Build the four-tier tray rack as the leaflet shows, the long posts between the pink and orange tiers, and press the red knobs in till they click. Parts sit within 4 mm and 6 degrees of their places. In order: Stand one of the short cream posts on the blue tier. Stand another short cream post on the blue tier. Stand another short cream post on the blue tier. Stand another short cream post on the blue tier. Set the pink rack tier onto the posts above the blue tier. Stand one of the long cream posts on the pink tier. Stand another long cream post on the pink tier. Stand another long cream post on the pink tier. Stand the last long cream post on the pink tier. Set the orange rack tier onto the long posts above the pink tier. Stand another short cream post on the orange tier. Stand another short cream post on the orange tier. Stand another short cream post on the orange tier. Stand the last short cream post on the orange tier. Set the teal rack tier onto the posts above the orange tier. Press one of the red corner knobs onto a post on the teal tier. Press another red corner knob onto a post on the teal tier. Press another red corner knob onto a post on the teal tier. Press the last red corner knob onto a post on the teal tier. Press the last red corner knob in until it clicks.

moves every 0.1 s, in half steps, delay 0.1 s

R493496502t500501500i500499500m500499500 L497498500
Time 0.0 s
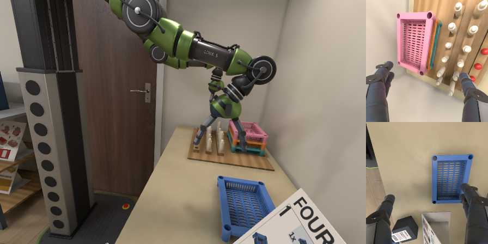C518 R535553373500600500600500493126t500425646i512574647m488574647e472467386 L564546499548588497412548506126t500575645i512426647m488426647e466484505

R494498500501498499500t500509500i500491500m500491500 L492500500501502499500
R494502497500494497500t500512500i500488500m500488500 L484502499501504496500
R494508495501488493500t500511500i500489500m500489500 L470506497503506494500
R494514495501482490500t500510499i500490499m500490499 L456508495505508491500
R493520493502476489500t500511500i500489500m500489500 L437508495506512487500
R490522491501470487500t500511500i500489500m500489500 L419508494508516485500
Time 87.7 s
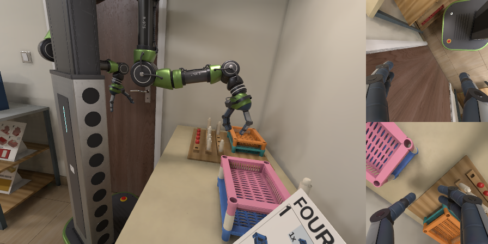C518 R559557423500600500430500572044t500469645i512529647m488530647e461508433 L405567526521596521432529433126t500575645i512426647m488426647e345493467

R477518630501484501500
R477518630500484500500
R477518630500486500500
R477520630501486499500
R479518631503484500500
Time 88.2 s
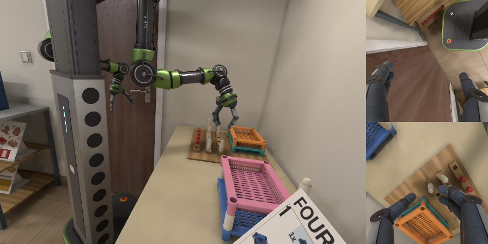C518 R555561449500600499423501564044t500469645i512530647m488530647e460508431 L405567526521596520432529433126t500575645i512426647m488426647e345493467

R479518631501484501500
R479518631501484501500
R477518630501484501500
R480522619501486501500
R484532596501490501500
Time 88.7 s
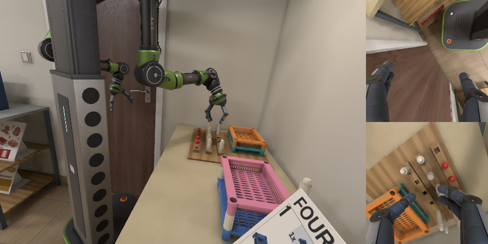C518 R550565477501600499416501555044t500469645i512530647m488530647e467508433 L405567526521596520432529433126t500575645i512426647m488426647e345493467

R489536563501492501500
R495532533
R496522513
hold
hold
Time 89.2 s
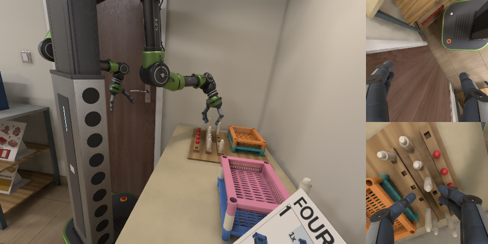C518 R549571488500600499414500551044t500469645i512530647m488530647e471508438 L405567526521596520432529433126t500575645i512426647m488426647e345493467

hold
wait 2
R500500497
R501500496
hold
hold
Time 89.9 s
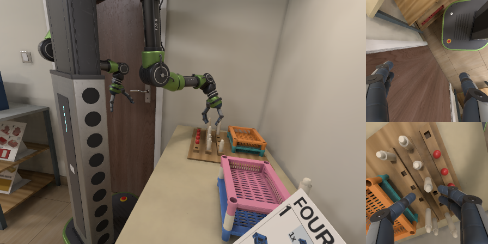C518 R549572488500600500414500551044t500469645i512529647m488530647e471508438 L405567526521596520432529433126t500575645i512426647m488426647e345493467

hold
R499516499t500504500i500496500m500496500
R499536499t500505500m500495500
R499556499t500502500i500499500m500499500
R500564500t500505499i500495499m500496499
R500554500t500500501i500499500m500499500
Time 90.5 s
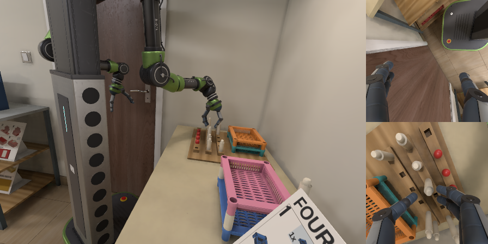C518 R549577487500600500414500551037t500473645i512527647m488527647e472508438 L405567526521596520432529433126t500575645i512426647m488426647e345493467

R500536500501502499500t500505499i500496499m500495499
R500518500t500500501i500501500m500499500
R499506499
Ri500501501
Rt500499500
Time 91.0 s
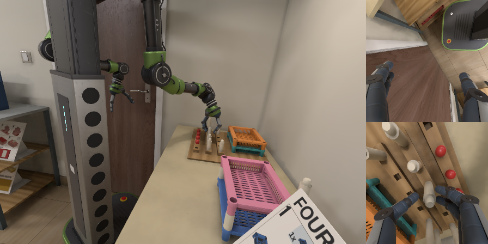C518 R549585488500600500414500552032t500475646i512525646m488524646e473508439 L405567526521596520432529433126t500575645i512426647m488426647e345493467

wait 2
Rt500510500i500491500m500493501
Rt500512500i500487500m500489501
Rt500513500i500487500m500488500
Rt500504499i500496499m500497499
Rt500510496i500493497m500493497
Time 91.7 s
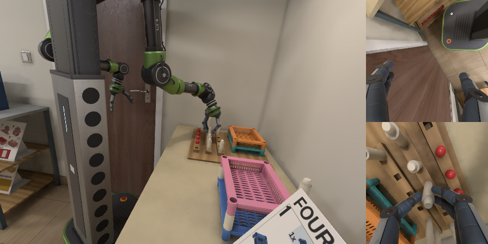C518 R549585487500600500414500552016t500483646i512516648m488516647e473508439 L405567526521596520432529433126t500575645i512426647m488426647e345493467

Rt500517491i500487493m500488494
R500490500t500520490i500484493m500484494
R501472499i500484493m500485494
R511450488500504500500i500483493m500484494
R528432469500516500500
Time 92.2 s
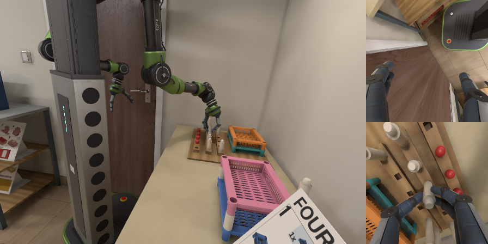C518 R549583488500600500414500551012t500486644i512515646m488515646e473508439 L405567526521596520432529433126t500575645i512426647m488426647e345493467

R541424443499526501500i500482493
R548424417499532501500
R542430396500536500500
R532436381499536499500
R517444373499538499500
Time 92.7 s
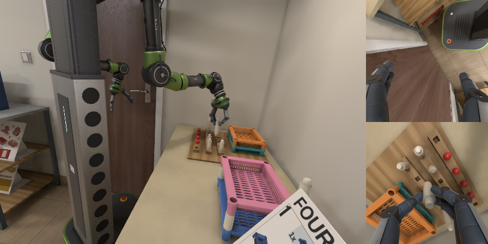C518 R557568475500600500425500566012t500486644i512515646m488515646e473508438 L405567526521596520432529433126t500575645i512426647m488426647e345493467

R503450368497538500500
R494456366499538501500
R487462365499538501500
R481466365499538499500
R477470364497536500500
